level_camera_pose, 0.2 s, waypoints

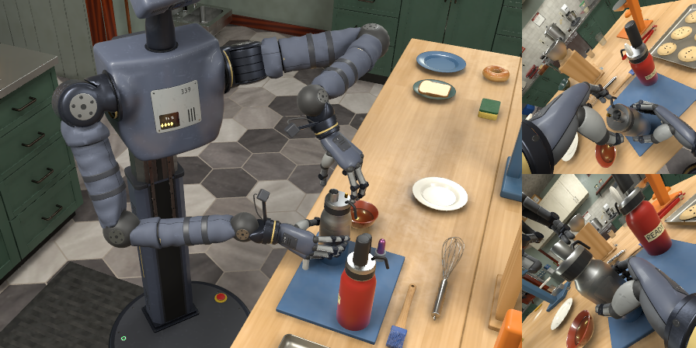R 186 1003 1135, 84 18 51, 52 -1 -85, 71, tips 15 8 125, 20 94 127, 4 93 125, -13 92 122, -28 92 108. L 193 875 1136, 0 100 -1, -76 0 65, 75, tips 15 -1 124, 24 -92 125, 6 -92 125, -10 -40 66, -21 -39 59. Base. Camera 1106, 0 59 81, 100 -1 0
R546751534584518551552499415071t500500500i500500500m500500500r500500500l500500500 L548719534500600499424500565075t500500500i500500500m500500500r500500500l500500500 B500500500

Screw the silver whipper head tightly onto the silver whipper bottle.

R547751534584517552553500415056t501533494i500490501m500485499r500493500 L548719534500600499401500484076t500501500m500499500 B499500500
